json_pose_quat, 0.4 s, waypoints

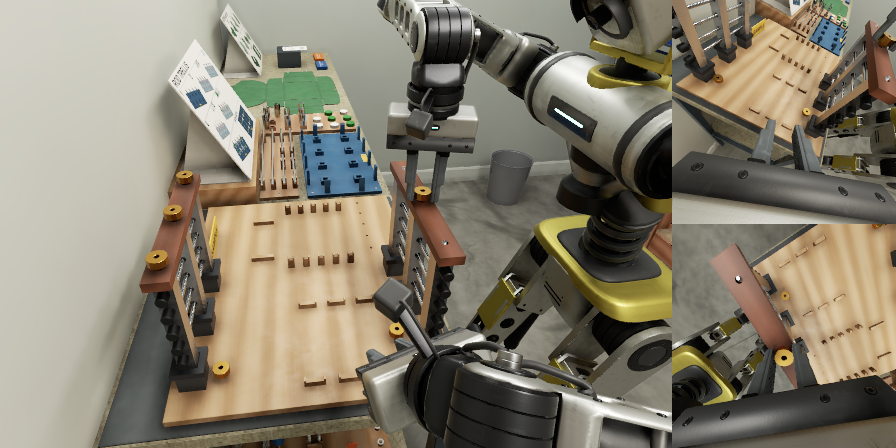R 350 64 1101, 0 0 -100, 96 -27 0, 24. L 443 280 1025, 13 -77 -63, -96 -24 10, 24. Base. Camera 538 584 1419, -10 -82 -57, -99 12 -1
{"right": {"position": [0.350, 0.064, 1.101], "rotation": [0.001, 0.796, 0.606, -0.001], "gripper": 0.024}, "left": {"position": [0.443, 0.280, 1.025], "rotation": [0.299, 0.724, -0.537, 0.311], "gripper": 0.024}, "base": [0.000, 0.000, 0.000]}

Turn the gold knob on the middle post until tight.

{"right": {"position": [0.350, 0.063, 1.101], "rotation": [0.002, 0.978, 0.208, -0.002], "gripper": 0.016}, "left": {"position": [0.443, 0.280, 1.026], "rotation": [0.298, 0.724, -0.538, 0.312]}}
